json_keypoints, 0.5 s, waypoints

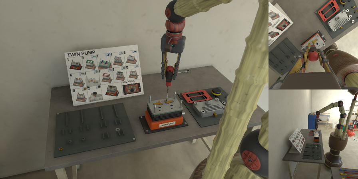R 501 136 1083, 2 -1 -100, -49 -87 0, 31. Base. Camera -275 417 1582, 80 -12 -59, -15 -99 0
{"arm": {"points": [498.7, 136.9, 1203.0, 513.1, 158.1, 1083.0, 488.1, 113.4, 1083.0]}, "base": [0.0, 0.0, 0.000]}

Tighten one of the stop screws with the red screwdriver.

{"arm": {"points": [502.3, 136.5, 1200.3, 522.3, 148.4, 1080.7, 487.0, 125.0, 1080.0]}, "base": [0.1, -0.1, 0.000]}
